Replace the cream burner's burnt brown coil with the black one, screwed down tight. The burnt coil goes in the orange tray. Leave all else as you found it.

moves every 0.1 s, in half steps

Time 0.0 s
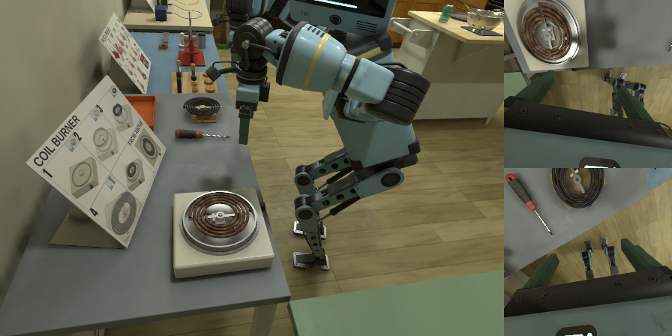C539 R492616535500600501511499599110e526572603 L504605414500600500510500599110e576566392

hold
R500494500e494510501 L500494500
R502480499e487520500 L500482500e498492496
R500464500e484518495 L502464499e499482494
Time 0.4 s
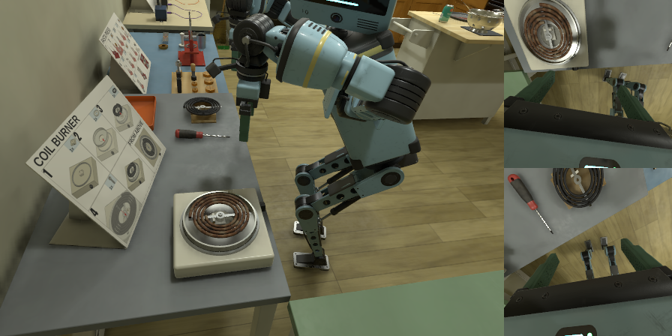C539 R492612535500600501511499599110e525574603 L504602414500600500510500599110e576565392

R500452500501500502500e486508491 L502452499501500502500e500468496
R500444500e489498488 L500444500e500456500
R500448500e494490488 L500448500e499454503
R500454500e497486490 L500454500e499456503
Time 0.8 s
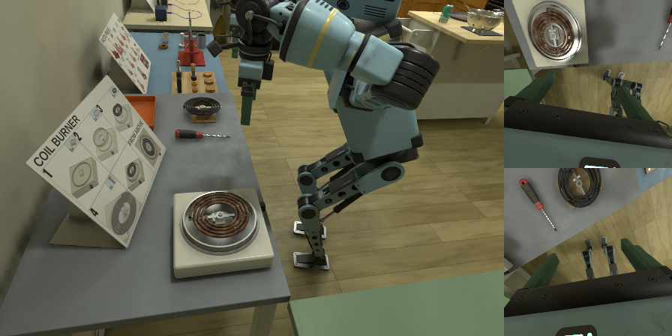C539 R492601535500600501511499599110e522573600 L504591414499600500510500599110e576557392

R500460500e497486490 L500460500e500460500
R500460500e499486489 L500458500e500458500
R500462500e498488488 L500462500e500458500
R500474500e501488493 L498474501e499462498
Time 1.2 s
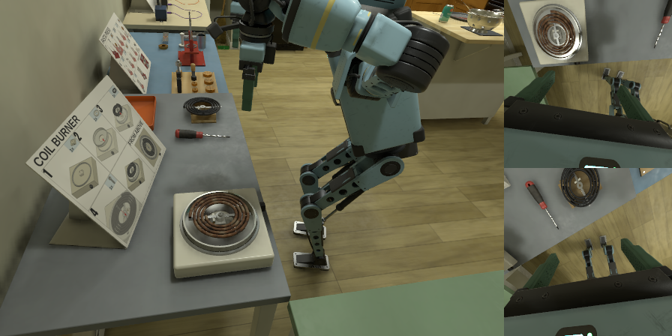C539 R492592535500600501511499599110e522570598 L504582414499600500510500599110e576548392

R497494499499500498500 L498492501499500498500e496480497
hold
hold
L500496500
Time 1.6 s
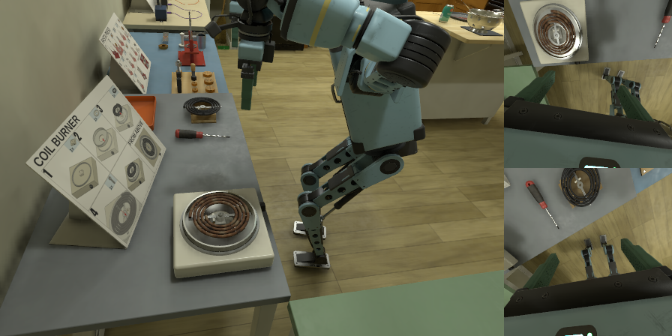C539 R492593535501600500511499599110e522570597 L504582414500600500510500599110e575546392

hold
hold
B501502504
B504507511
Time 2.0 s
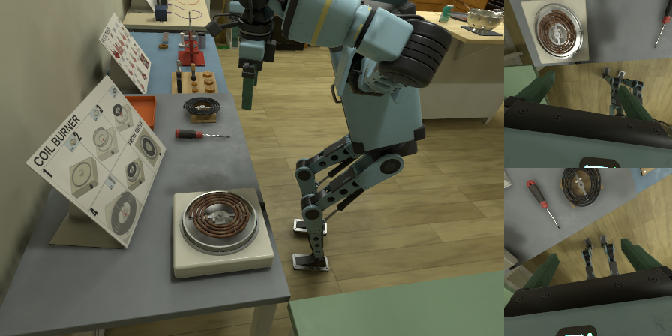C539 R491592534500600500510500599110e522570597 L504582413500600499510501600110e575545391

B508512520
B511517529
B514522537
B517526543
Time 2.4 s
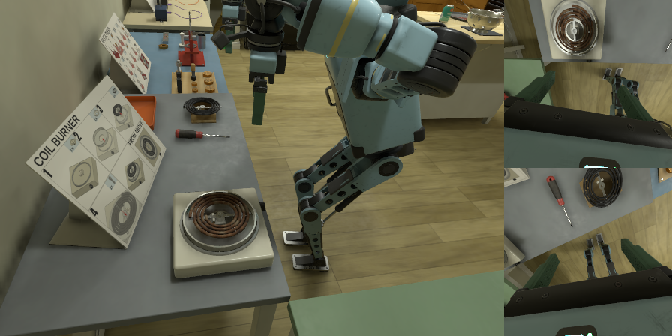C539 R485592515500600500501500600110e511570583 L509582396500600499500501600110e581545382

B519530549
B520533555
B521536559
B522537562
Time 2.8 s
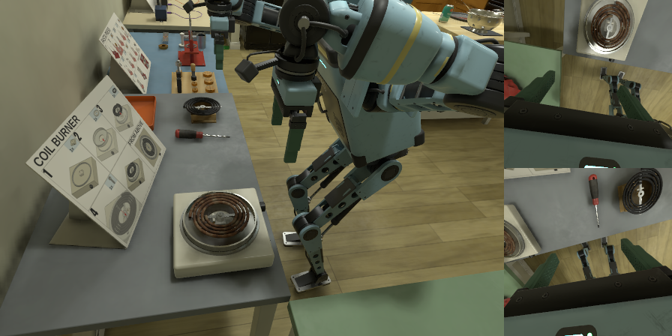C539 R479592480500600501484499599110e493570553 L522582367500600499484500599110e595545366

B523538564
B523539564
B523539563
B522537561
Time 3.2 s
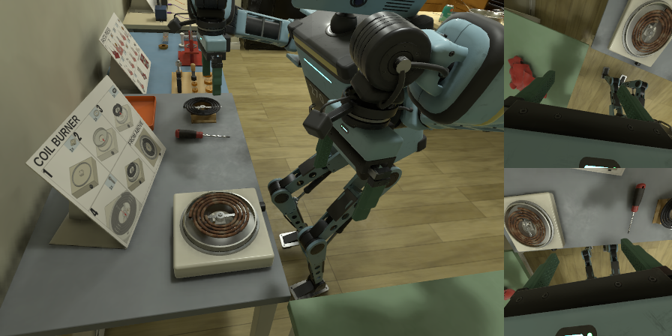C539 R479592439500600501466499594110e479570513 L543582336500600500465500594110e614546350

B520535558
B519532553
B518528548
B515524542
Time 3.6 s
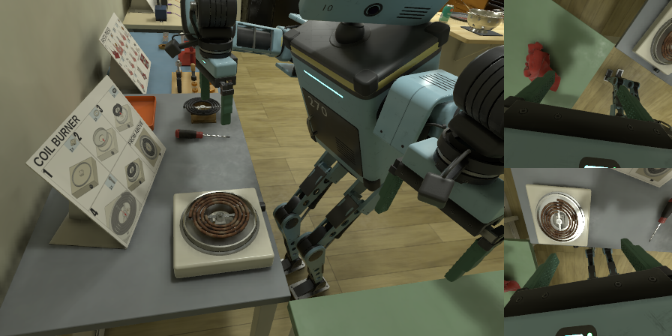C539 R484592406500600501452499588110e473569479 L564582315500600500451500587110e633546339

B513520535
B510516526
B507511518
B503505509
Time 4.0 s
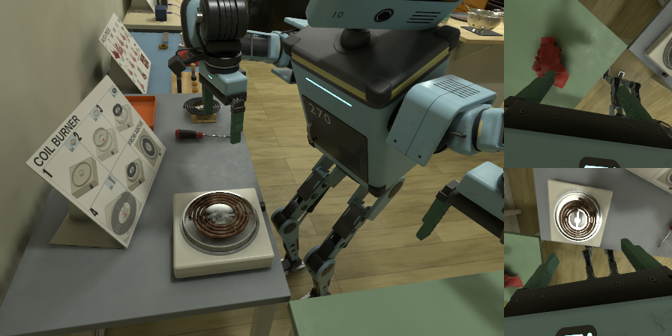C539 R489592392500600501446499584110e472569460 L574582306500600500445500583110e643545335

hold
L499498504
hold
hold
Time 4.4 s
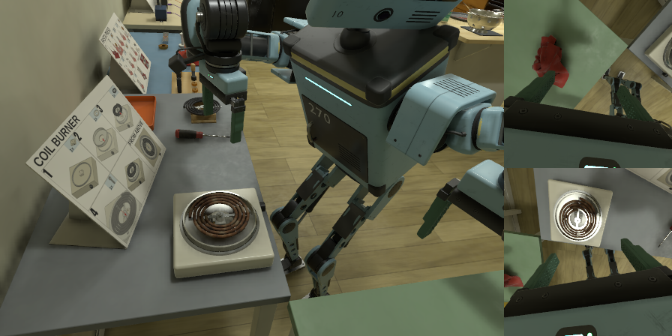C539 R489592392500600501446500584110e472569460 L574582307500600499445501583110e644545335

hold
E491503
E468511
E435522
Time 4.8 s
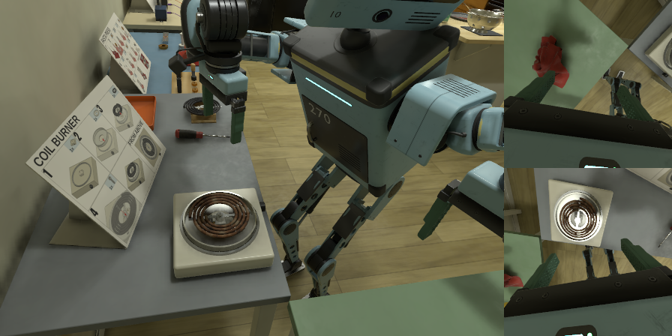C539 R489592392500600501445499584110e472570460 L574582306500600499445501583110e644545335

E401533
E375542
E361547
E361547
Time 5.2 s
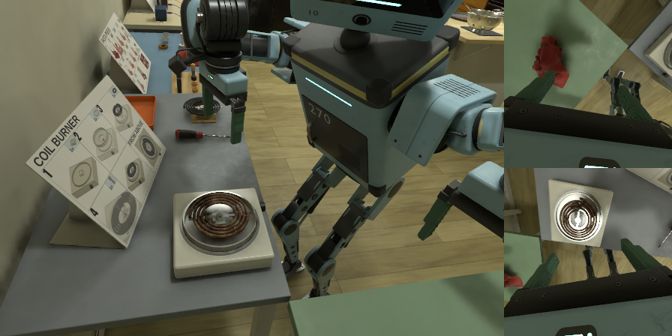C539 R489592392500600501445499584110e472570460 L574582306500600499445500583110e644545335

E374542
E401533
E437521
hold
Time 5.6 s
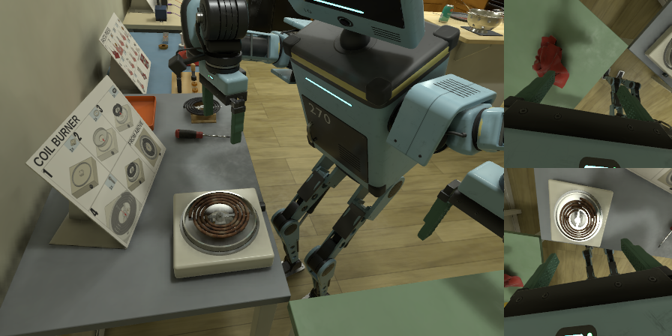C539 R489592392500600501445499584110e472570460 L574582306500600499445500583110e644545335

hold
hold
hold
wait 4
L503502500500498500500
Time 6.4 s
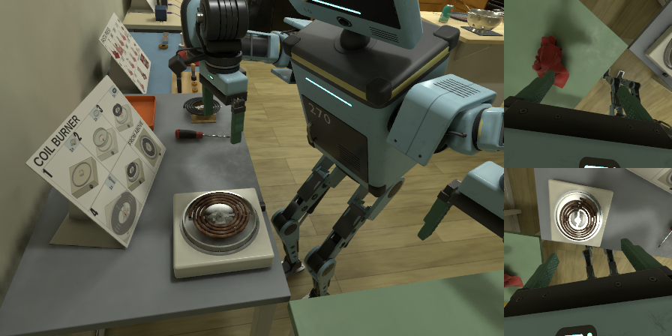C539 R489592392500600501445499584110e472570460 L574582306500600499445501583110e644545335

L508504500
L516508501501496501500
L518512501503494500500e517512502
L520514502503492500500e519512504
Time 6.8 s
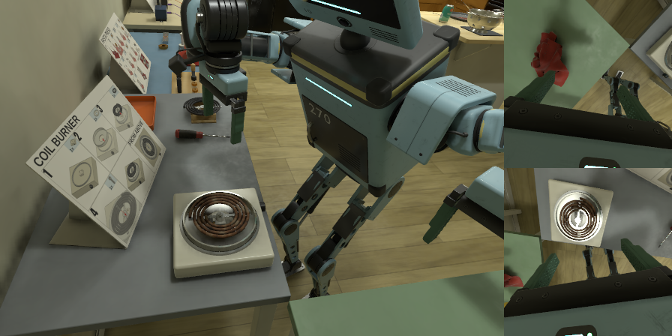C539 R489592392500600501445499584110e472570460 L578584306500600501442499581110e647548335

L521516504504490501500e523518502
L524520506504490501500e527526501
L526526508504490501500e527530501
L523530511504492501500e525534499
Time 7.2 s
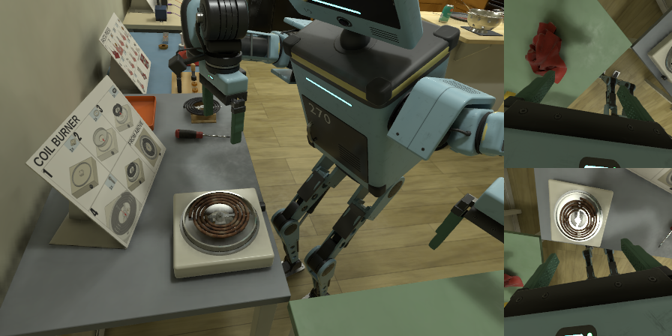C539 R489592392500600501445500584110e472570460 L583589308498600504436496577110e652553335

L520530514507492501500
L517532516507492501500
L512536519507494501500
L506538522507494501500e513546493
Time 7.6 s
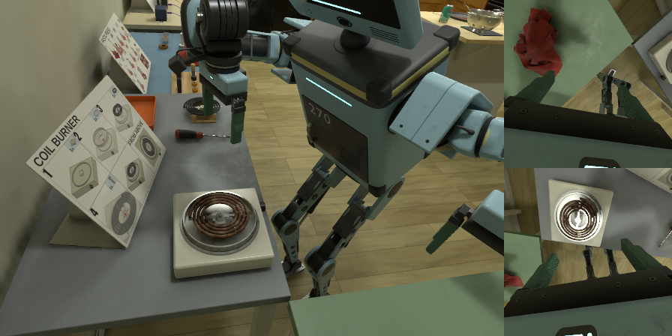C539 R489592392500600501445500584110e472570460 L586596312496600508432491573110e657561334

L499538527507496501500e508552488
L492536529506498500500e500548486
L488534530506500500500e497546486
L484532534504502501500e494548486
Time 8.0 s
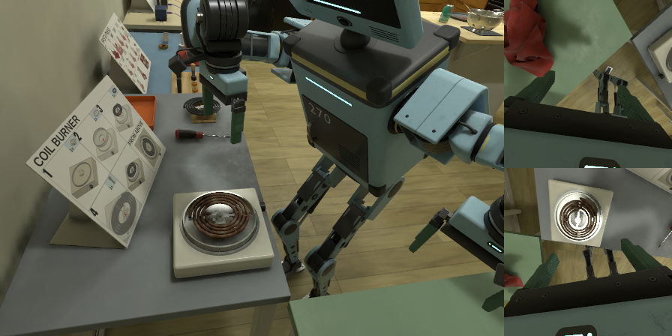C539 R489592392500600501445499584110e472569460 L584604318495599513431488571110e657572332

L480528536503504500500e484546482
L476526538501506499500e480540481
L473522538500506500500e477532481
L471516536497508500500
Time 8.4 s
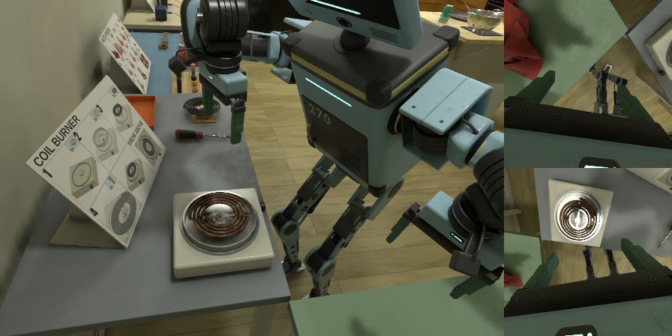C539 R489592392500600501445499584110e472570460 L579609326496599513434488574110e654580328

L473512535496508499500
L476510535496508499500e470520483
L476508532496508499500
L478506529493508499500
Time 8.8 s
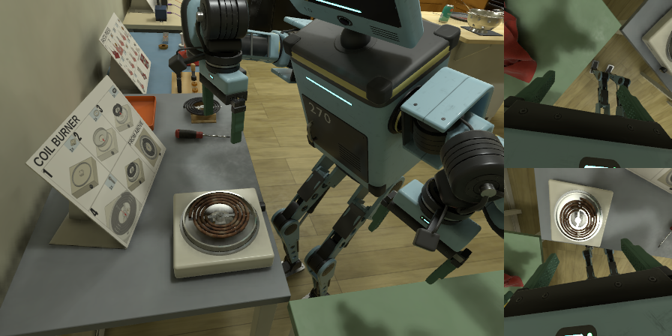C539 R489592392500600501445499584110e472569460 L573611333498600509439492578110e647585324

L480504528493508499500
L482500525493508499500
L486500520493508499500e476492491
L489500517493506499500
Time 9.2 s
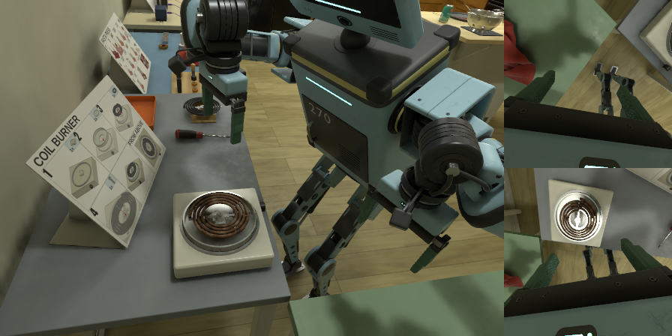C539 R489592392500600501445499584110e472569460 L570612337500600503443497582110e639589321

L492498514494504500500e493474496
L493502510496504499500e494474497
L496498507e499482499
L497498506
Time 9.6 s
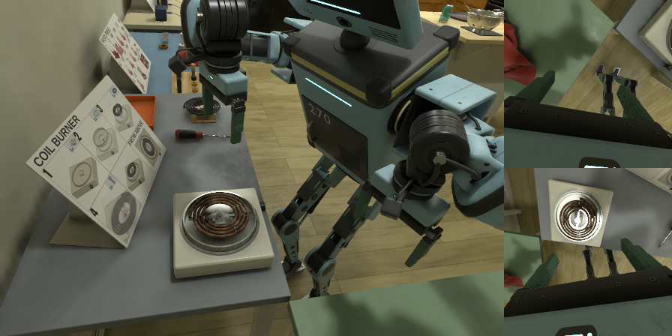C539 R489592392500600501445499584110e472570460 L569612340500600500445500583110e638584320

L499500501500500500500
hold
hold
R498508514500502500500e489494520 L495496509501498501500
R495518531500504500500e479488540 L485492519504496504500
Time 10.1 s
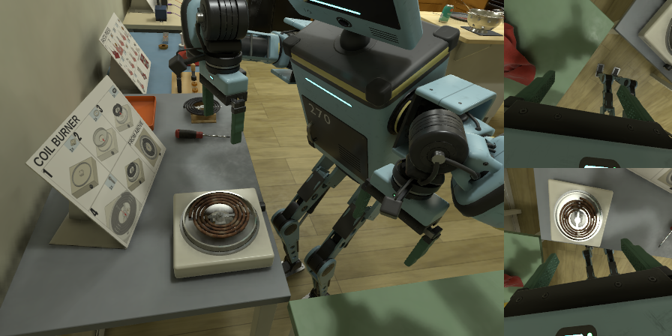C539 R489593393500600501446499584110e472569461 L568611340500600501444499583110e637584320

R489530558500508500500e465486569 L470486535507494510500
R487542581500512500500 L459480547512492514500
R486548594500512500500 L454474552515490514500
R486554599500512497500 L451474555515488514500
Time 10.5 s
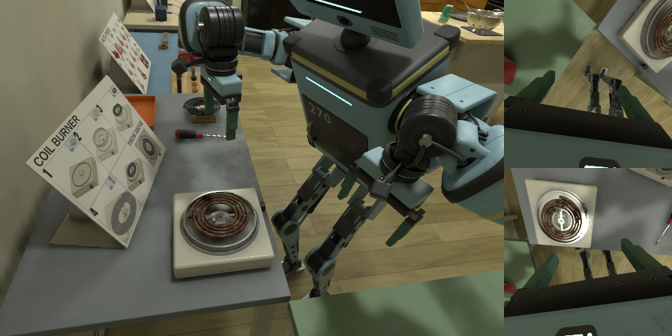C539 R486601409499600500452499588110e463571478 L560607349491599508440488579110e631584318

R486554599500514497500 L449474554516488515500
R485552601500514500500e484472622 L451474555516488515500
R486552599500514500500e494466623 L451474555516488515500
R485550601500514500500 L452474557515488517500
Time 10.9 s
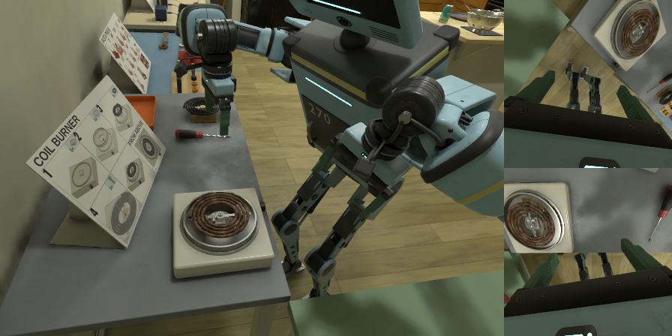C539 R483613430499600500461500592110e459571502 L549602361479596518435473571110e620583316

R485554598501514499500 L451474555516488515500
R482552598501514499460 L449472554515488514460
R483552600501514499460 L449474554515488514460e455490499
R486552599500514500460 L451472555515490517460e458488501
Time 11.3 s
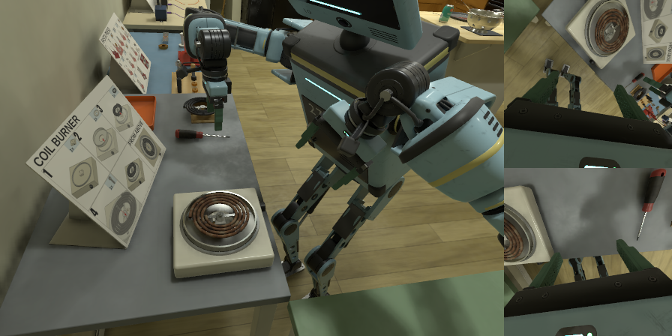C539 R479624452500600500471500596088e461579526 L538596372467591525433458562092e610582316

R486552599500514500466 L452472554515490517466
R485552598500512500500 L452474554516488515500
R485552598501512501500 L451472552516488515500
R485552598501514501500 L451472552515488517500
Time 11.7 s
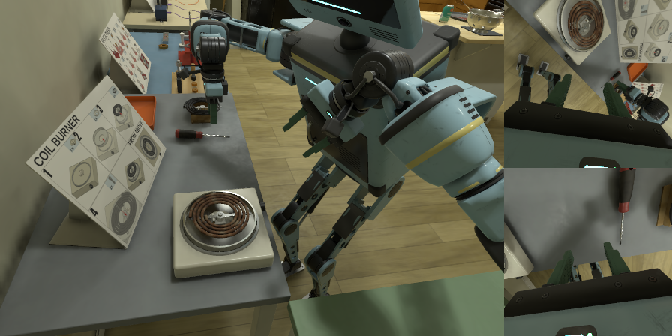C539 R476636473500600500481500598054e471585550 L527590384454583531434444550058e599580317

R486550594500514500500 L453474550513490515500
R488544582500512500500 L460478545513490512500
R492530558 L471484531510492510500
R494516533500504500500 L484490517
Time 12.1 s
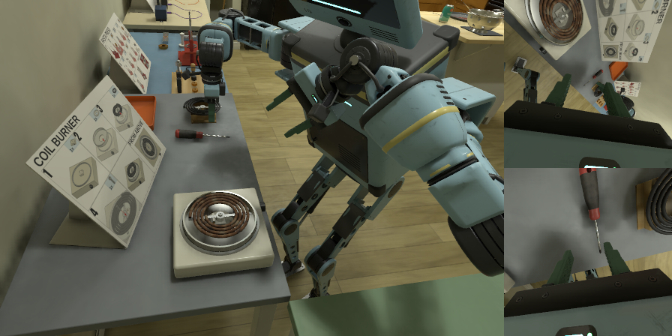C539 R473645490500600500489500599054e485587567 L519585393444576535436434540058e590579318

R496506513
L499498501501500501500
R500500500
hold
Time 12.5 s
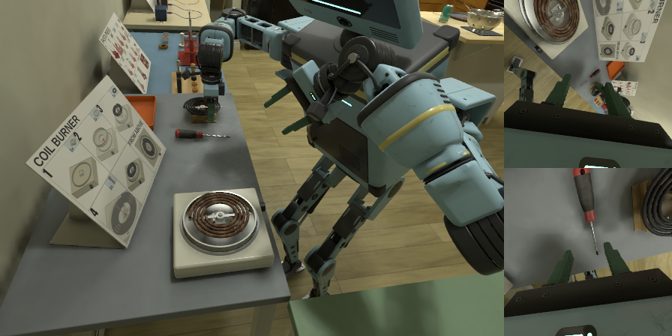C539 R473646492500600500490500599054e487587568 L518585394443575535437433539058e589578319

R499502499500500500489
R490512502
R477526504
R461548507500502500500
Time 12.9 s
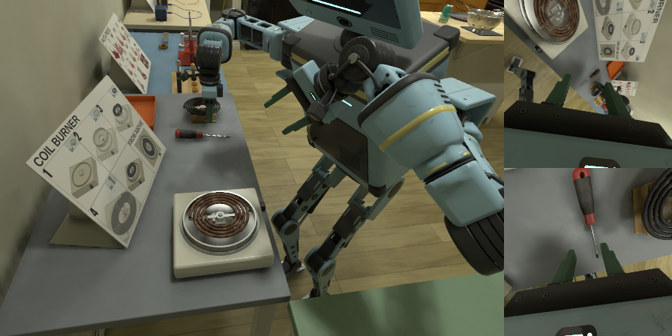C539 R471648492500600500490500599043e487587568 L518585394443574535437433540058e589578319

R449568510
R456572508500502500500
R470566505
R484556502
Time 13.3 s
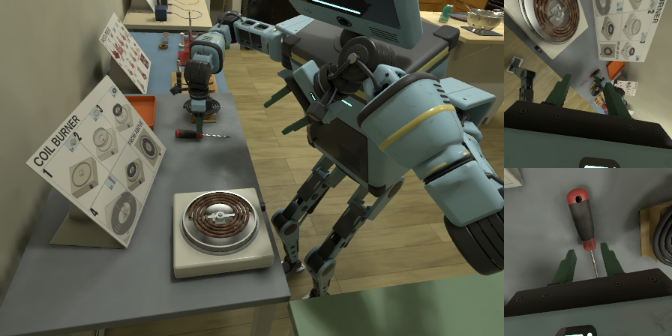C539 R462663494501600500491500600043e484590566 L518585394443575535437433540058e589578319

R494544500500502503500
R499528499
R500514500500500500500
R500504500
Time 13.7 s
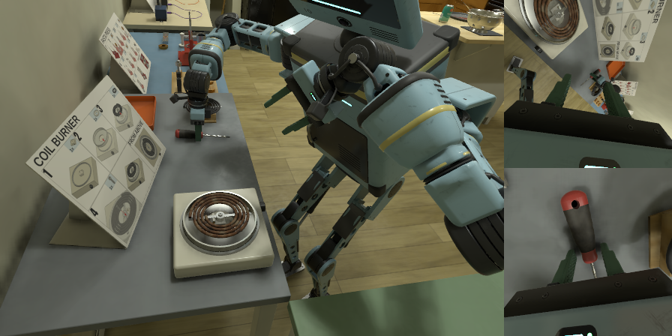C539 R461670494500600500492500600043e483591564 L518585394443575535437433540058e589578319

hold
R500500500500500500460
R500500500500500500460
R500500500500500500460
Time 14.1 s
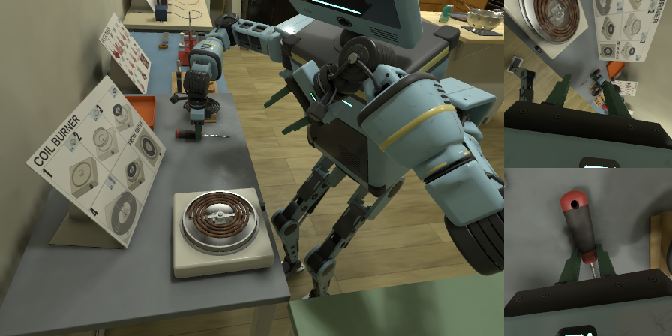C539 R461670494500600500491500600026e483591564 L518585394443574535437433540058e589578319

R500500500500500500472
hold
hold
R500484500 L497502500
R500464500 L496506502
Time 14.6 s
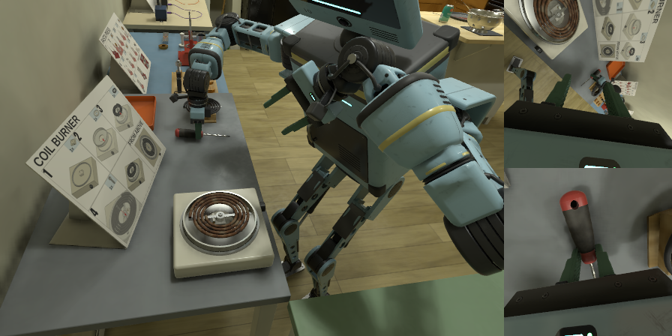C539 R461667494500600500491500600026e483591565 L518585394443575535437433540058e589578319

R500434500 L494508503
R503412494499496499500 L492512506
R509412476497480494500 L490514507
R518426454493460490500e475486480 L490514507
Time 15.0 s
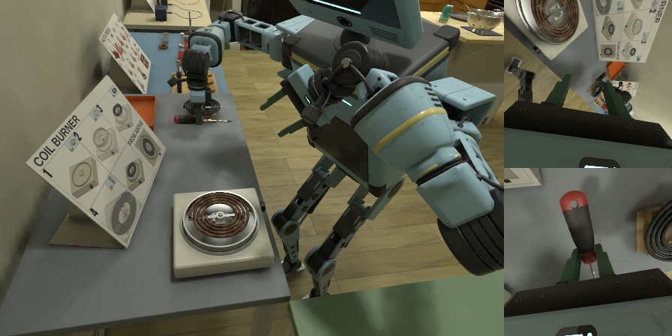C539 R463650491503600498481502598026e484588566 L516587395443574535437433540058e587580319

R527444427487438488500 L489514506
R534458406481422485500 L489514506
R538468396477414484500 L490514505e493498504
R536468394471414487500 L490514505
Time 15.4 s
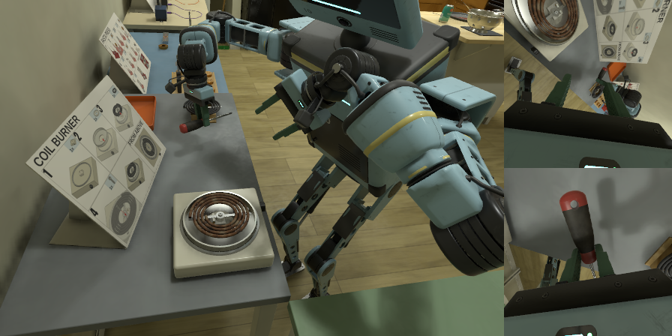C539 R470641471518598489432520571026e474587555 L513591396443575535437434540058e585580320

R538466396466414490500 L489514506
R539466397463416490500 L490514507
R538466396460418493500e461502428 L490514507
R538466396455418496500e465504420 L489514506
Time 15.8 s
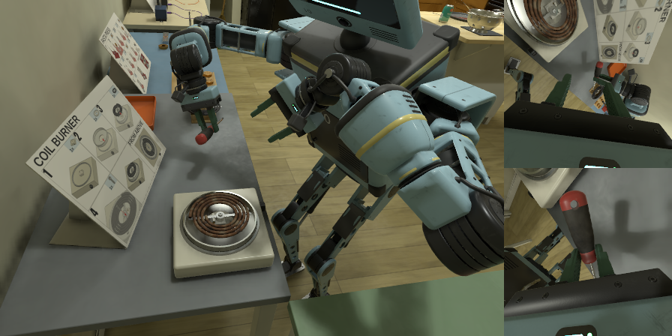C539 R478634448535591479408537510026e465588539 L511594398443575535437433540058e583582320

R536464394450420500500e471512423 L489514506
R538464396448424500500e475518422 L489512506
R536464397445426503500 L490514507
R536466397444428505500 L490516507
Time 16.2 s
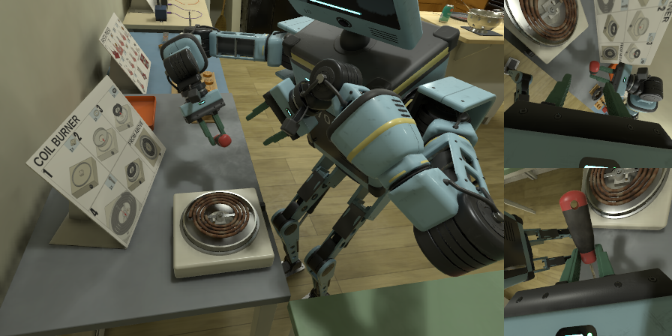C539 R487627426550581469421528445026e459591521 L509597399443575535437433540058e581583321

R534466403442436506500 L492512506
R530470416448446506500 L493510504
R521480443462462505500e499514452 L494506503
R512488467477478504500 L497504503
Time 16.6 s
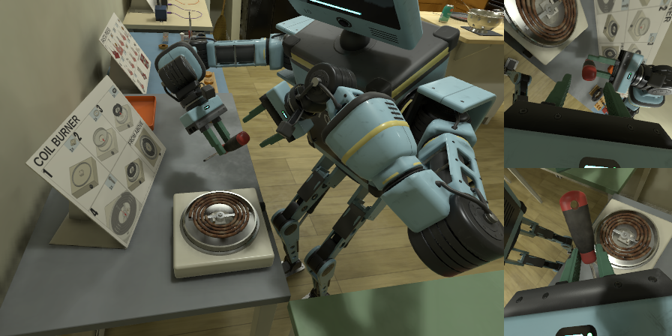C539 R492621410560572464446503416026e458597506 L507598400443575535437433539058e579584321

R504494487490492502500
hold
hold
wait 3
R500500503
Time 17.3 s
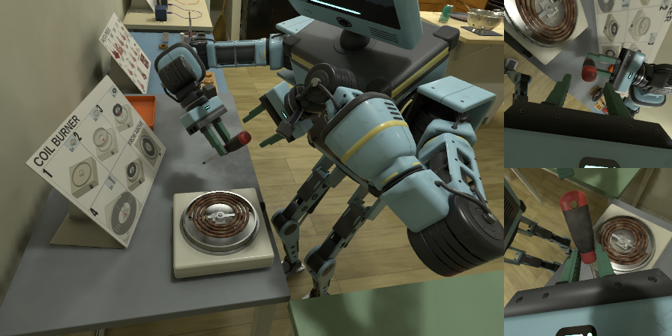C539 R493621409560571463447500415026e458597505 L507599400443575535437433540058e579585322

hold
hold
hold
L493508502
L485516505
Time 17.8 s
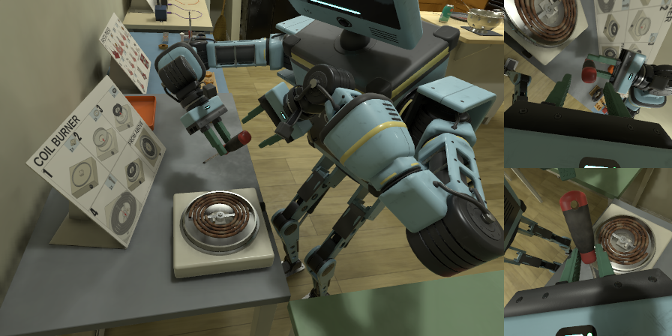C539 R493621409560571463447500415026e458597505 L506600401443575535437433540058e579585322

L475528509
L468534514
L465542517
R500500500 L465544519
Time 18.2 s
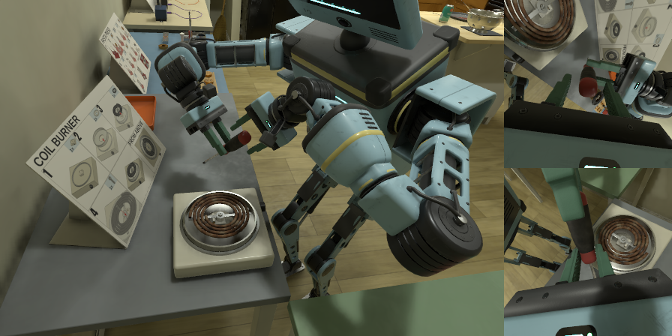C539 R493621409560571463447500415026e458597505 L499608403444575535437433540058e574589324

L467544521
L471540519e475516515
L479528513
L490514507
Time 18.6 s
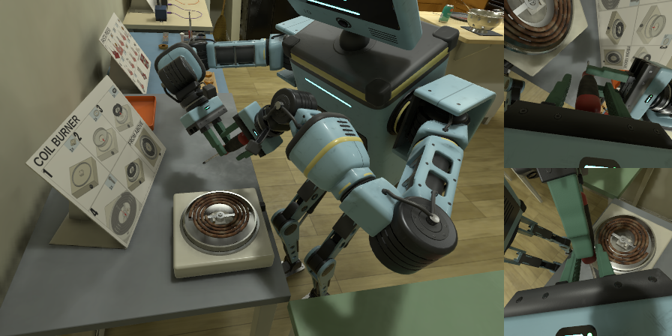C539 R493621409560571463447500415026e458597505 L494615407444575535437434540058e569593327

L497504503
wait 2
L500500500500500500460
L500500500500500500460
L500500500500500500460
